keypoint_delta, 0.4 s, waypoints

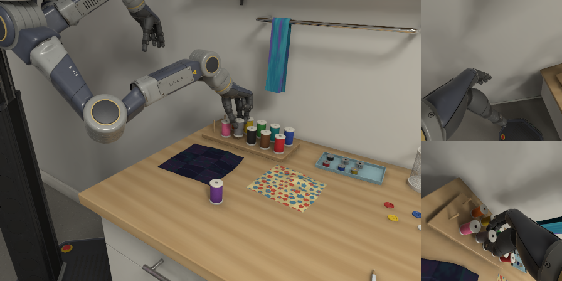R 90 390 947, 24 96 -13, 59 -4 80, 22, tips 15 26 125, 25 63 126, 6 63 125, -10 42 56, -22 42 51. L -192 193 1135, 5 100 -6, -32 -4 -95, 96, tips 15 12 123, 21 -106 124, 4 -106 125, -13 -107 122, -28 -104 102. Camera 1364, 0 43 90, 100 0 0

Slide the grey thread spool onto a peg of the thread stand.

R499510499510499513492500489t502516496i497488496m500496499r500500500l500500500
